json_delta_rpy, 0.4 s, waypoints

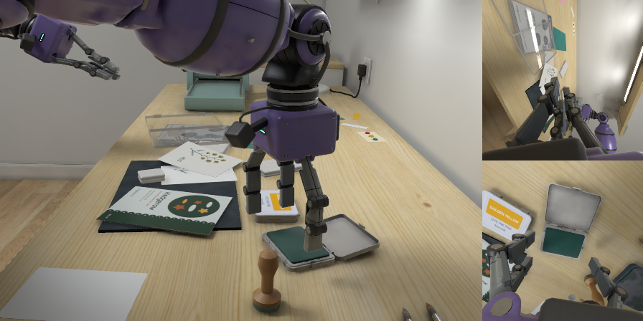R 532 -579 47, 3 -1 -100, -39 -92 0, 112. L 574 -37 185, 55 -70 -45, 42 -23 88, 5. Camera 93 -926 337, 66 67 -34, 71 -70 1

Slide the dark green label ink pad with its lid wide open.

{"right": {"position": {"x": 2.4, "y": 0.0, "z": -32.3}}, "left": {"position": {"x": 0.0, "y": -0.2, "z": 0.1}, "grip": 0.05}}
